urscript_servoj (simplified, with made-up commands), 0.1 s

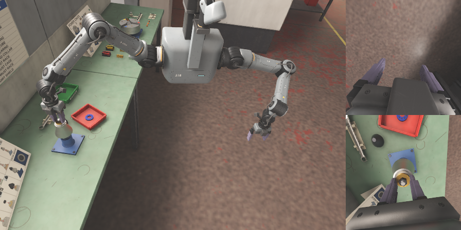R joints 153 36 126 93 4 44 135, 294 -709 1116, 0 0 -100, 24 97 0, 34. L joints -10 81 -11 119 -75 -18 116, 298 444 917, 0 0 -100, 0 -100 0, 94. Torso joints 498. Base. Camera 1147 -259 2043, -68 12 -72, 9 99 8
right: servoj([2.6763, 0.6308, 2.1975, 1.6163, 0.0700, 0.7634, 2.3571])
right: rq_move(162)
left: servoj([-0.1796, 1.4185, -0.1923, 2.0713, -1.3103, -0.3091, 2.0312])
left: rq_move(0)
set_torso([0.498])
set_base([0.000, 0.000, 0.0000])

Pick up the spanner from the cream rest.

right: servoj([2.7065, 0.6045, 2.1732, 1.6143, 0.0736, 0.8009, 2.3527])
left: servoj([-0.1782, 1.4170, -0.1930, 2.0714, -1.3116, -0.3100, 2.0316])
set_base([0.000, 0.000, 0.0005])
